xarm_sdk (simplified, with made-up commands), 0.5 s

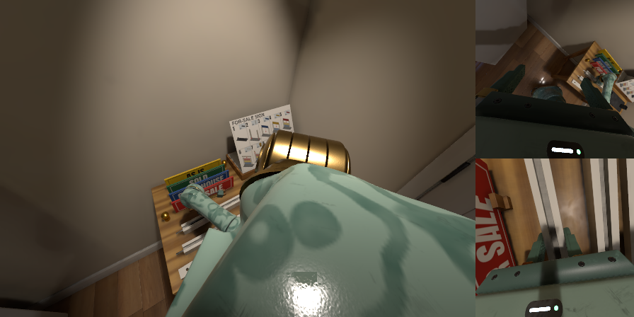R 305 -402 29, -23 -29 -93, -78 62 0, 35. L 413 220 543, 43 -31 -85, -25 -94 21, 110. Base. Head -70 43. Camera 76 -78 737, 25 -69 -68, -94 -34 0
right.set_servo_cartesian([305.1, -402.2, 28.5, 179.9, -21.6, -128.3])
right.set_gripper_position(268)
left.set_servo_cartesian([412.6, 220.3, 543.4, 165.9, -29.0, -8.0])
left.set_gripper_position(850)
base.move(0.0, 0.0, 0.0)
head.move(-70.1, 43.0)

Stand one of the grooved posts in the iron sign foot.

right.set_servo_cartesian([281.7, -430.6, 114.1, 185.4, -24.0, -139.9])
right.set_gripper_position(0)
left.set_servo_cartesian([412.6, 220.6, 543.6, 165.9, -29.0, -8.0])
base.move(0.1, 0.2, 0.0)
